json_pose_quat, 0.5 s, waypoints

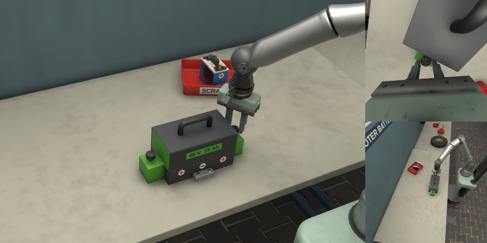R 476 176 926, 0 0 -100, 82 57 0, 30. Camera -519 916 1918, 68 -39 -63, -45 -89 6
{"arm": {"position": [0.476, 0.176, 0.926], "rotation": [0.001, 0.461, 0.887, -0.002], "gripper": 0.030}}

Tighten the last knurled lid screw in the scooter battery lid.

{"arm": {"position": [0.476, 0.175, 0.925], "rotation": [-0.001, 0.521, 0.854, -0.001], "gripper": 0.020}}
